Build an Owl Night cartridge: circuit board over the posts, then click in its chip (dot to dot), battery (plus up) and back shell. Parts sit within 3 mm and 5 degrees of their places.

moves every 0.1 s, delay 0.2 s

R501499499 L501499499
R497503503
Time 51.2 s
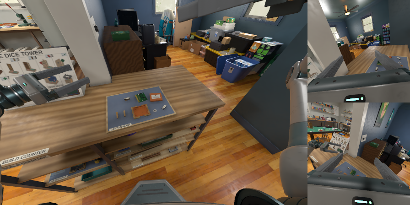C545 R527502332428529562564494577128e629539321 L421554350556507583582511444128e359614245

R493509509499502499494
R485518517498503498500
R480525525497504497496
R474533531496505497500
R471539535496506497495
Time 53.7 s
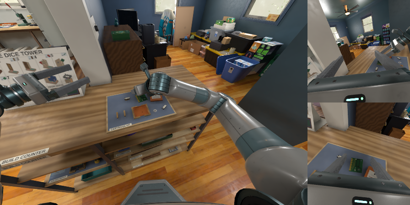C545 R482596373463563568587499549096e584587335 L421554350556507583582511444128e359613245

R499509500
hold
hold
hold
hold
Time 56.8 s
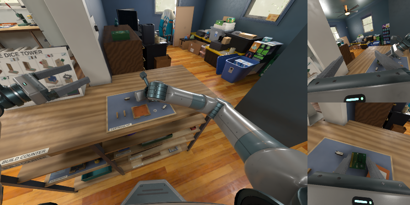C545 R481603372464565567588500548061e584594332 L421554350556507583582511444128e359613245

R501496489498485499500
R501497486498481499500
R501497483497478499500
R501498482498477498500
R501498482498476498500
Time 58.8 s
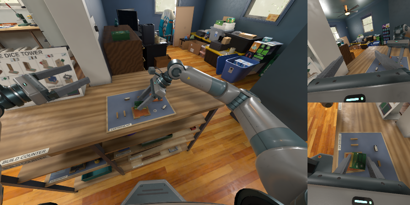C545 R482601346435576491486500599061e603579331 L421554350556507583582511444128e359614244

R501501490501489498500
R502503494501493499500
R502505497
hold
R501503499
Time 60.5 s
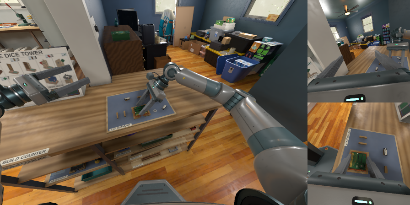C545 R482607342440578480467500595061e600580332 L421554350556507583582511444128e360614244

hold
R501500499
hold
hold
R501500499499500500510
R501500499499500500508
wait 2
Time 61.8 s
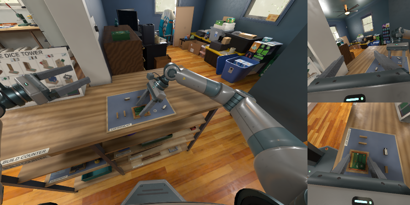C545 R482607342440577479467500595069e600580332 L422555351556508583582511444122e359613246

R528482510500514501500 L552514524491499505500
R535479514500518502500 L557516524490499505488
R497502498500498500500 L501502500499500500500
L502503501
hold
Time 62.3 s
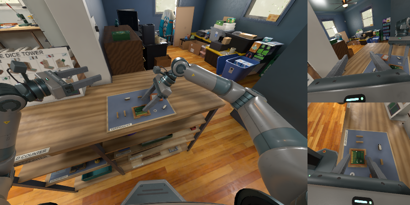C545 R489600345437577488481500598069e608577330 L432558357554516582582510444088e360610258

hold
hold
R504499500500503500500 L496496496501500500500
R509497502500507501500 L490493493502500500500
R515496503500512501500 L483489487503500499500
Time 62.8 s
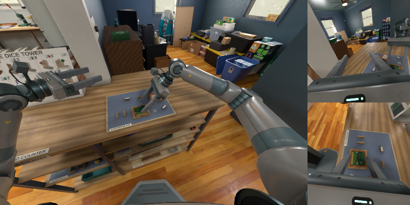C545 R486602344438577484475500597069e604578332 L433559357554517582582509444088e360610258

R520495503500515501497 L478486481504500499500
R524496504500519501500 L471482476504501498500
R526497505500521501500 L467480474505501498500
R528499506500522502500 L467480476505501498500
R528499507500523502500 L472483480504500498500
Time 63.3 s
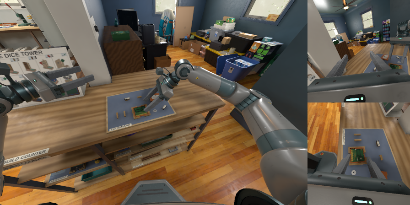C545 R491601345436576494491500600066e612578328 L426555351555513583582511444088e357609249

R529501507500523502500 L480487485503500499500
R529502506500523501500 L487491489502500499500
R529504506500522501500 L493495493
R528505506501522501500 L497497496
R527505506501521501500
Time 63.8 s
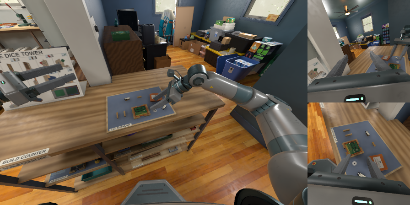C545 R503601348436575516524500597066e624578320 L414548344556508583582512444088e356610240

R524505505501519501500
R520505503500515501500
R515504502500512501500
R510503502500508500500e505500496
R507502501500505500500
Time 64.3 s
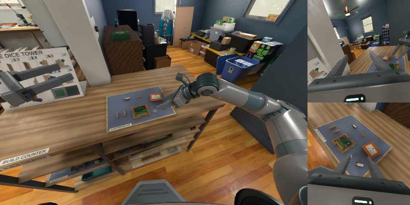C545 R513604351442574534551500586066e632580313 L413548343556507583582512444088e356610239

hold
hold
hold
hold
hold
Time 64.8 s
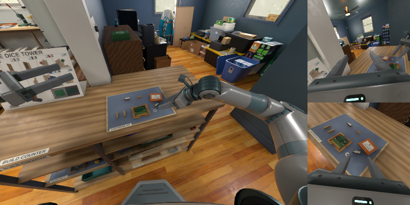C545 R516605352444574538557500582066e633580312 L414548343556507583582512444088e356610239

hold
R500500499 L501498498
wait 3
R492495502501502500500
R483491505501503500500
R474493509501504500500
R470498511501505501500
R475503509
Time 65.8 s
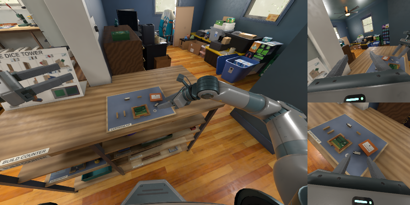C545 R514604353445574540558500581066e630581314 L414548343556507583582512444088e356610240

R483505506
R492503503
R497501500500501500500
hold
R501499499
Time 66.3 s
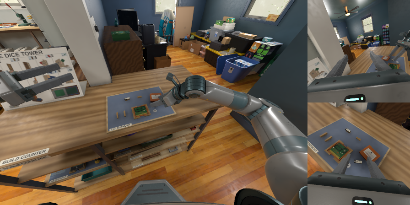C545 R505605356446573542562500579066e620584320 L414548343556507583582512444088e356610239

hold
hold
hold
R502501499500500500484
R502503500500500500481
R502507500
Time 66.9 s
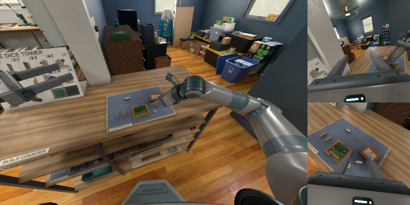C545 R504605356447573543562500578066e620584321 L414548343556507583582512444088e356610239

R501509500
R501509499
R501507499
R501504499
hold
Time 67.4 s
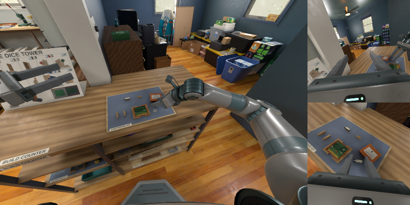C545 R505608356447573543562500578047e620586320 L414548343556507583582512444088e356610239

hold
hold
R501499499500500500478
hold
hold
hold
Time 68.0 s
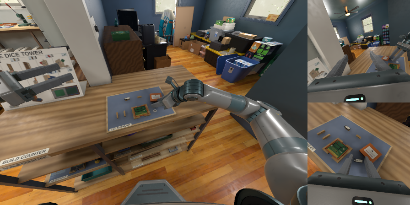C545 R505609356447573543562500578035e621587319 L414548343556507583582512444088e356610239

R501498499
R500492499
R500487499
R496486497500502501500
R492490495500505500500e486496511
R484493492500510500500e471501518
R477494490501515500500e456503524
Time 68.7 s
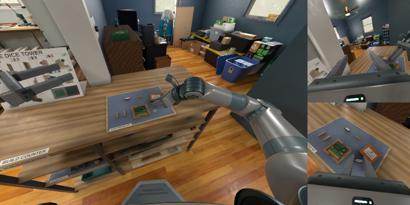C545 R504606356447573543563500578035e620585320 L414548343556507583582512444088e356610239

R471494487500519500500
R467494485500522500500
R466496484500523500500e422495531
R466497484500523500500e423481530
R468498485501521500500e431472527
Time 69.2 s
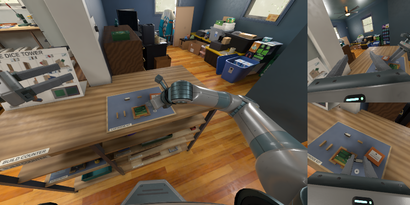C545 R495604352457573553577500563035e601586330 L414548343556507583582512444088e356610239

R472499486500519500500e437471521
R478501489500515500500e448479513
R485502492500511500500e463484508
R492504495e480489504
R497505497500503501500e492491502
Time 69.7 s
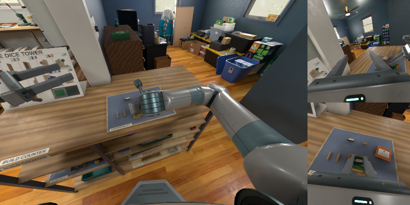C545 R482603346474573563593500538035e572577340 L414548343556507583582512444088e356610239

Re500494501
R501502499
hold
hold
hold
